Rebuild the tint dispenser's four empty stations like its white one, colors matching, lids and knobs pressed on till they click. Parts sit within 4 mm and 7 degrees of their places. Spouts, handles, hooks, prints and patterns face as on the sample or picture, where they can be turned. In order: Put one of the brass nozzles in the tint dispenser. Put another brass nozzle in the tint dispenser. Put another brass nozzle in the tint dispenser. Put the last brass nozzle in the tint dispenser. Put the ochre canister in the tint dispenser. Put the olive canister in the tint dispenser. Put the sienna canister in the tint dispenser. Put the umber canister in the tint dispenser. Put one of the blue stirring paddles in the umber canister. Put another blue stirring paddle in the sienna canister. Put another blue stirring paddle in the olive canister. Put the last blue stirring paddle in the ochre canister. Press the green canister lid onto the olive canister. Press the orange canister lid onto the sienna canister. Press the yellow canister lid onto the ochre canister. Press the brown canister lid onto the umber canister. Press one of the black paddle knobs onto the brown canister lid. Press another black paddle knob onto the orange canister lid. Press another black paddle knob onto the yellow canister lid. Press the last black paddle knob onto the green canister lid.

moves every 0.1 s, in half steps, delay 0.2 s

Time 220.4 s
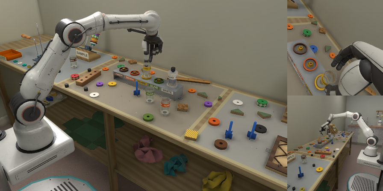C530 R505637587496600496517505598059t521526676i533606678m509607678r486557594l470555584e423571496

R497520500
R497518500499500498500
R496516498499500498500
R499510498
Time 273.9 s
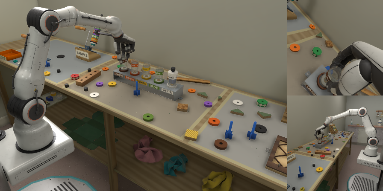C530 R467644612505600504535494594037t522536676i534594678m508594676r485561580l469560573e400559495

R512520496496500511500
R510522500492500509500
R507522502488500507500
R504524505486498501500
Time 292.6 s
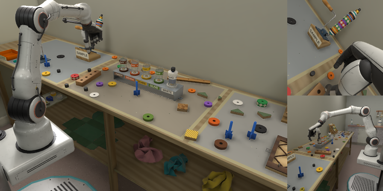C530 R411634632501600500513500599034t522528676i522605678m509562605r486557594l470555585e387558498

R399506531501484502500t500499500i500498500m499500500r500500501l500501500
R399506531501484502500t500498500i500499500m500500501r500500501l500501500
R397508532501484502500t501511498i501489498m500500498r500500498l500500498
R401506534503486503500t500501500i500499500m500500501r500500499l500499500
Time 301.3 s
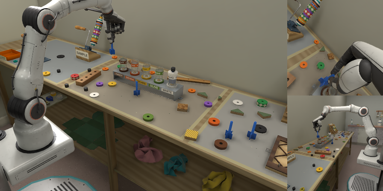C530 R454614618500600501535499594000t521551676i523578678m509564590r486560580l469559572e396559496

R540518483500512497500
R517514492
hold
R499498498499500498500
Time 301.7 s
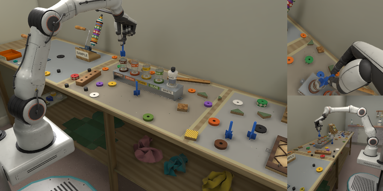C530 R469617613500600501546500589000t521551676i523578678m509564590r486560580l469559572e400560496

hold
hold
R493504495505504496500
R489510493509508492500
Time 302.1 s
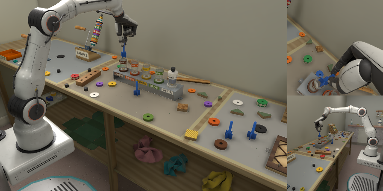C530 R469617613500600500547500588000t521551676i523578678m509564590r486560580l469559572e400560496

R492518493
R497526497
R499544498
R499556498
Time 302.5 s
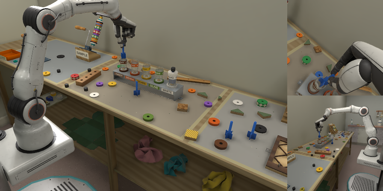C530 R468620613504600504550494587000t521551676i523578678m509564590r486560580l469559572e397558493

R499556498
R499546496
R499530496
R500518497
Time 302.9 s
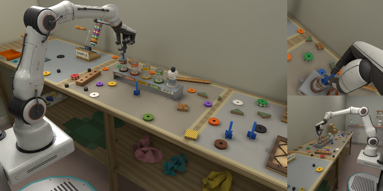C530 R468631613504600504550495587000t521551676i523578678m509564590r486560580l469559572e398558493

hold
R499502498
hold
hold
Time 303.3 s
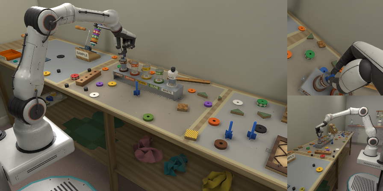C530 R468636613504600504549495587000t521551676i523578678m509564590r486560580l469559572e398558494

Rt502509498i501491497r500501500
Rt501503499i501497499
Rt500499500i500501500r500500499
Rt500499500i500501500r500499500
Rt500498500i500502500
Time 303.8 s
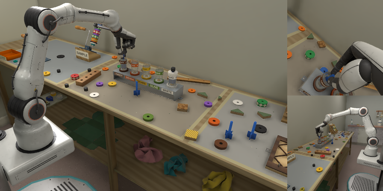C530 R468636613504600504550495587000t522550676i523578679m509564590r486560580l469559572e398558494

Rt500498500i499502500
Rt500494500i499507500m500499502r500500502l500499502
Rt500494500i499508499m500501505r500497504
Rm500499507r500498508l501497507
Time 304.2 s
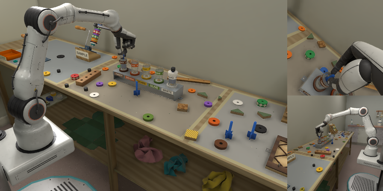C530 R468636613504600504550495587004t521548676i523580679m509564590r486559580l469559572e398558494

Rm500498511l501498504
Rr500500504l502497505
Rm500500503r500500503l501498504
Rm499500503r500500503
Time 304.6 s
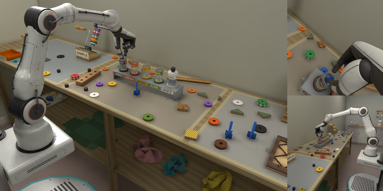C530 R468636613504600504550495587011t521543676i522588678m509562600r486557588l469556578e398558494

Rm499500503r500500503l500500503
Rr500500503
Rm500500502r500500503l500501502
hold
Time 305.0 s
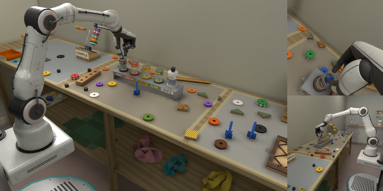C530 R468636613504600504550495587012t521542676i522588678m509562604r486557592l470555583e398558494

hold
hold
hold
hold
hold
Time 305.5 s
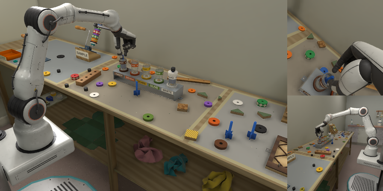C530 R468636613504600504550495587012t521542676i522588678m509562605r486557594l470555584e398558494

Rm499500500
hold
hold
Ri500499500
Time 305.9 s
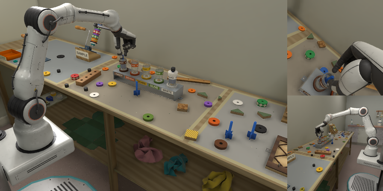C530 R468636613504600504550495587012t521542676i522588678m509562605r486557594l470555584e398558494

Ri501500500
hold
Rm499500500
R500488497
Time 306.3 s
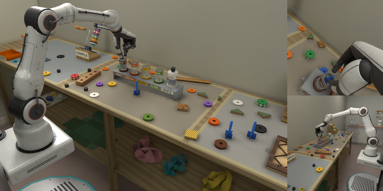C530 R468636613504600504550495587011t521542676i523588678m508562605r486557594l470555584e398558494

R500476497
R500470497t500501500m499500500
R500470497t500502500
R500480497t500503500i500500501m499500500
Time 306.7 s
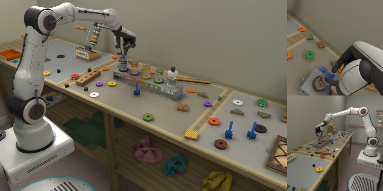C530 R468634613504600504550494587011t521542676i524588678m507562605r486557594l470555584e398558494

Ri501500500m499500500
R499498498i501500500
Ri501500500m499500500
Ri501501500m499500500
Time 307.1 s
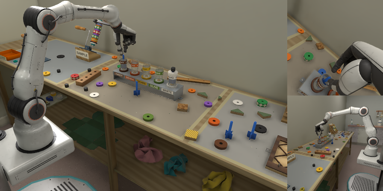C530 R468630613504600504550495587008t521545676i525587678m506562605r486557594l470555584e397558493

Rm499500500
R502496493501502502500t500495500i501505500m499500500
R508488475501504502500t500491500i500510500m499500500
R519482454498506501500m499500500
R529488431498506501500m499500500
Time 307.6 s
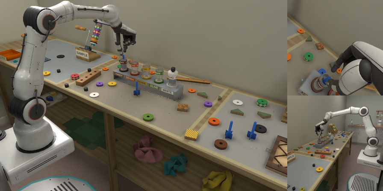C530 R468630612503600504550495586012t521543676i526589678m505562606r486557594l470555584e397558493

R535502415498506501500
R538512407498504501500i500501500m499500500
R538514407497504503500
R537516409m499500500
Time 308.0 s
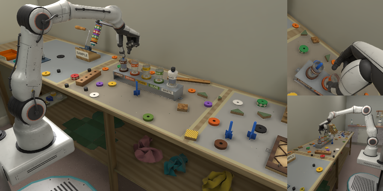C530 R475629597503600504554495584022t521536676i527597678m505562606r486557594l470555584e395555485

R535520410496504501500m499500500
R535524413i500500501
R535530413497504503500m499500500
R533538417497506503500m498500500
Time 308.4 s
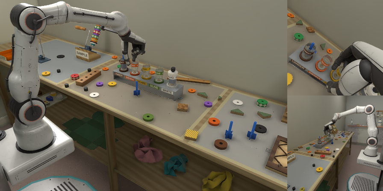C530 R483633577502600502556497583022t521536676i527597678m504562606r486557594l470555584e393553478

R527544432496506501500i500499499
R516540459497504500500
R508532481
R502516493i500501500
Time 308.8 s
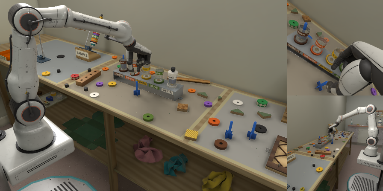C530 R489642561501600501559499581022t521536676i529597678m503562605r486557594l470555584e392552474

Rm499500500
R499498498
Rm498500500
Ri500499500
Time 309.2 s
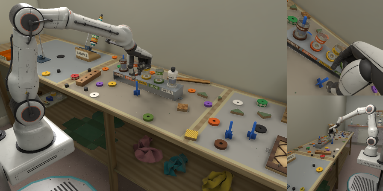C530 R490645560501600501560499580023t521536676i529598678m502562605r486557594l470555584e393552474

hold
R497498500
hold
hold
Rr499500500
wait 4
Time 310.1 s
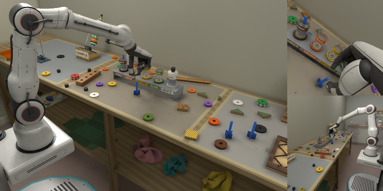C530 R490645560501600500560499580022t521536676i530598678m501561605r485557594l469555584e393552474

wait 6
Rr499500500
R499506498
R499522498
R502534499
R502536499r499500500
R499532498l501500500
R499522498
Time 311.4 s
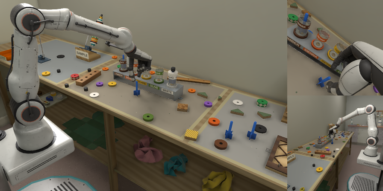C530 R490650560501600500560499580022t521536676i530598678m501561605r484557594l469555584e394553475

R499510498
R499504498
hold
hold
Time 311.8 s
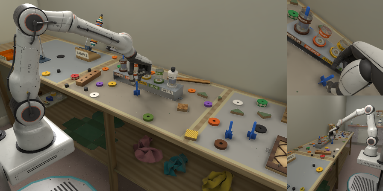C530 R490655560501600500560499580022t521536676i530598678m501561605r483557594l469555584e395553476

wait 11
Rt500504500i499501500m500501501r501500500
hold
hold
Rt500503501
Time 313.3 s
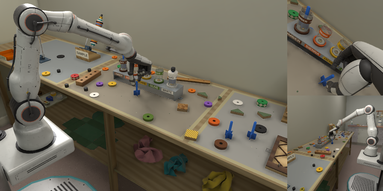C530 R490655560501600500560499580021t521538676i530598678m501561605r484557594l469555584e395553476

Ri499500500
Rt500504500
Rt500505500i499505500
Rt500506500
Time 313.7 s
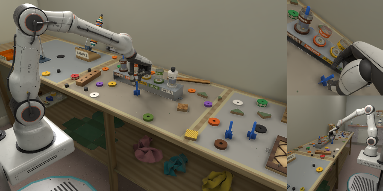C530 R490655560501600500560499580018t521541677i530599678m501561605r484557594l469555584e395553476

Ri499505500
Rt500505500i499504500
Rt500505500i499504500
Rt499505500i499504500
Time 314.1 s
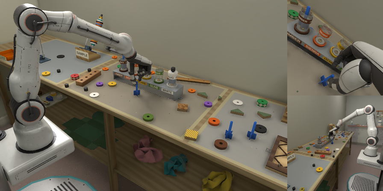C530 R490655560501600500560499580015t522547677i530604678m501562605r484557594l469555584e395553476

Rt499505500i499503500
Rt500505500i499503500
Rt500505500i499503500
Rt500505500i499503500
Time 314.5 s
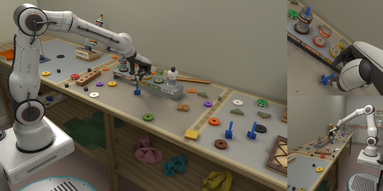C530 R490655560501600500560499580011t521553677i529610678m501562605r484557594l469555584e395553476

Rt500500499
Rt501503498i500496499m500500499r500500498l501500499
Rt500502500i499497500m500500501r500500499l501500500
Rt500501501i499497500m500500501r501500500
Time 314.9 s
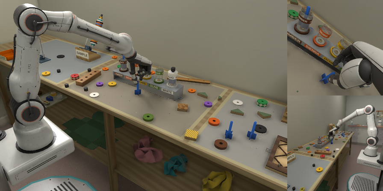C530 R490655560501600500560499580009t521558677i529614678m501562605r484557594l469555584e395553476

Rt500500501i499498500m500500501r500500501
Rt500501500
hold
Ri499498500
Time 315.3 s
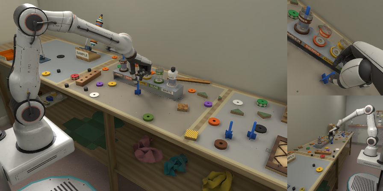C530 R490655560501600500560499580006t522559677i528611678m501561605r485557594l469555584e395553476

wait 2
Ri499498500
Ri498498500
hold
Rt500502499i499499500m500501500r500500499
Rt499500500i499501500
Ri499497500
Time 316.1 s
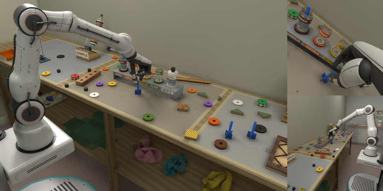C530 R490655560501600500560499580005t522560677i527611678m501561605r484557594l469555584e395553476

Rt500499500
Ri498497500
Ri498497500
hold
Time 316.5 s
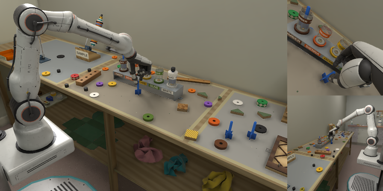C530 R490655560501600500560499580005t521560676i527611678m501561605r484557594l469555584e395553476

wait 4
Rt500501499i499498499
Rt500505498i499493499m500501497r500501497l501501497
Rt501510496i500489499m500499495r500500496l501501496
Rt501508497m500499495r500500496
Rt501506498m500499495r500501496l501501496
Rt499489504i498504501m500501506r500500504l501499504
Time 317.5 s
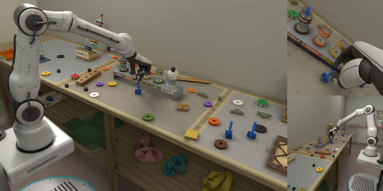C530 R490655560501600500560499580000t522565674i526606677m501561601r485557591l470556582e395553476

Rt499490504i498501501
Rt499492503i497500500m501501507
Ri497497500m502502503
Rm503502502
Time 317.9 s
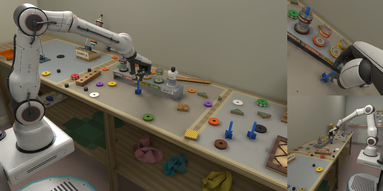C530 R490655560501600500560499580002t522560676i526607678m501560603r485557593l470555584e395553476

Rm503502502r501500500
Rm503502502
Ri498495499m503502502
hold
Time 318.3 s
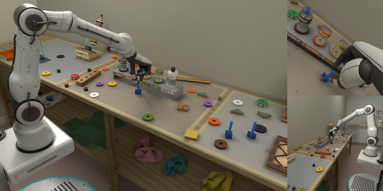C530 R490655560501600500560499580003t521560676i524607679m505560604r485557594l470555584e395553476

Ri499495500
Ri499496500
Rt500498500i499496500
Ri499495500
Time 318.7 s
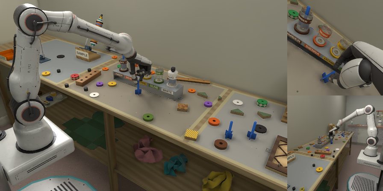C530 R490655560501600500560499580002t521560676i522604678m507561605r486557594l470555585e395553476

Rt500498500
Rt500498500i500495500
Rt500498500i500494499
Rt500498500i500494499
Rt500498500i500495500
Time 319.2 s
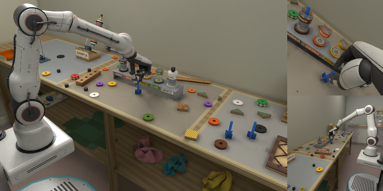C530 R490655560501600500560499580002t521558676i522601678m507561605r486557594l470555585e395553476

Rt500498500
Ri500496500m499501501
Rt500498500i500495499
Ri500495499
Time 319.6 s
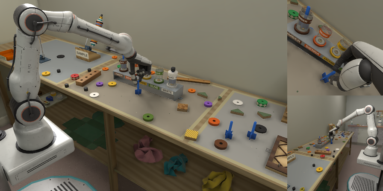C530 R490655560501600500560499580003t521555676i523596678m507561605r486557594l470555585e395553476

Ri500496500m499500501
Rt500499500
Ri501497500m499500501
Rt501499500i501495500m498501500
hold
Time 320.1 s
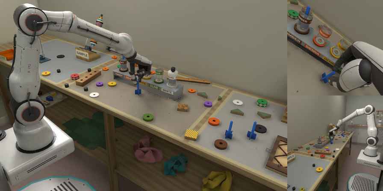C530 R490655560501600500560499580003t521553676i523593678m506561605r486557594l470555585e395553476

Rt501499500i501496500
Rt500499500i501494499m499500501
Rm498500501
Rt500499500i501495500
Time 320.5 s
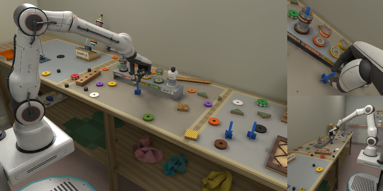C530 R490655560501600500560499580002t522552676i525589679m505561605r486557594l470555585e395553476

Ri501497500
Rt500499500i501497500m498501501
Ri502496500
hold
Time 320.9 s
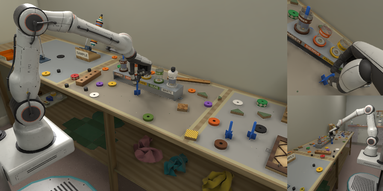C530 R490655560501600500560499580000t521551676i528584678m503561605r486557594l470555585e395553476

Ri501496500m499500500
Rt500498500i499503499
Rt500492500i497510499m501500500
Rt500487500i497516500m502500500
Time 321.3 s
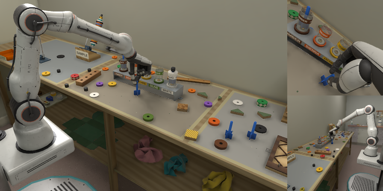C530 R490655560501600500560499580000t521550676i530580679m502562606r486557594l470555585e395553476

Rt500483500i497520501m502500500
Ri498515501m502500500
Ri498508500
Ri498503500
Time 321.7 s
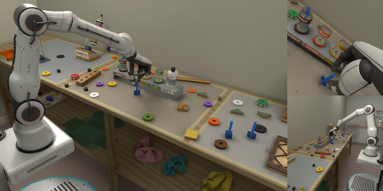C530 R490655560501600500560499580019t521538677i527594678m504562606r486557594l470555585e395553476

hold
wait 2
Rt500494500i498505500
Rt500489500i499511500
Rt500488500i499512500
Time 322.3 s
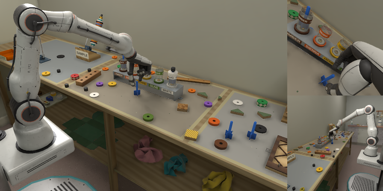C530 R490655560501600500560499580030t521531676i526602678m505562606r486557594l470555585e395553476

hold
Rt500496500
Ri499501500m501500500
hold
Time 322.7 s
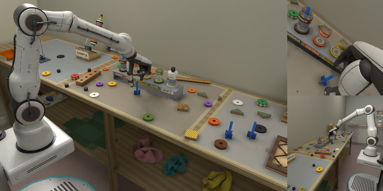C530 R490655560501600500560499580048t521519676i525614678m505562606r486557594l470555585e395553476

Ri498500500
Rm502500500
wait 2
R500498497t500506500i499496499m501500500
Rt500511500i499490499
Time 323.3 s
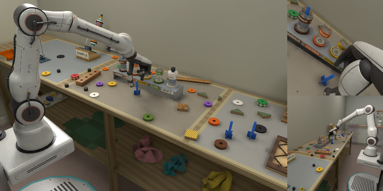C530 R490655560501600500560499580050t521518676i522615678m507562606r486557594l470555585e395553476

R502498499t500512500i499488500
Rt500511500i500489500
Rt500509500i500489500
Rt500509500i500488500
